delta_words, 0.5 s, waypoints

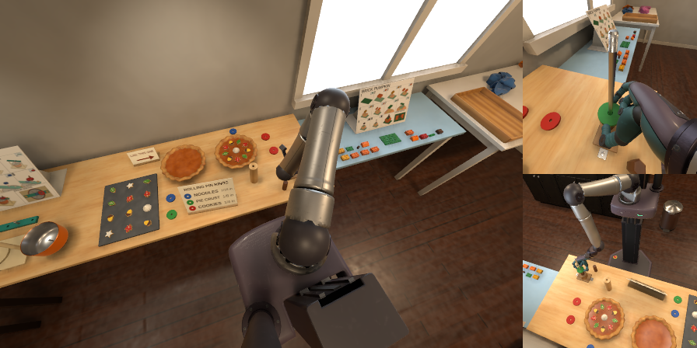R 166 866 586, -18 82 54, 95 2 30, 31, tips 15 15 109, 16 77 109, 6 45 64, -10 42 57, -22 41 52. Base. Camera 983, 0 86 51, 100 0 0

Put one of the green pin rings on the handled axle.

R down 31 near 1 tipaway 0 close 1t500500501i500500501m500500500r500499500l500500500 B500500500
